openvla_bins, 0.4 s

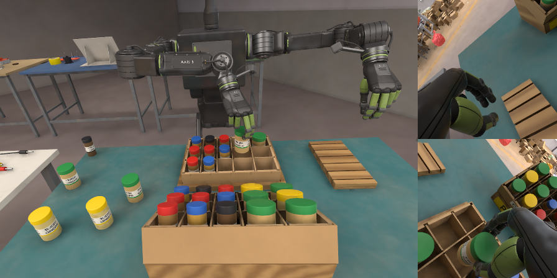R 108 -25 754, 6 85 52, 38 46 -80, 44, tips 15 17 124, 23 76 125, 7 75 125, -10 43 56, -22 41 51. L 459 -77 674, 6 85 52, 5 -52 85, 15, tips 15 -32 124, 24 -62 126, 7 -62 125, -10 -41 66, -21 -39 59. Base. Camera 1317, -7 -85 -51

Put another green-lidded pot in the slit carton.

130 154 145 126 129 127 78 128 128 128 128 128 128 128 128 128 128 128 128 128 128 128 128 128 128 128 128 128 39 128 128 128 128 128 128 128 128 128 128 128 128 128 128 128 128 128 128
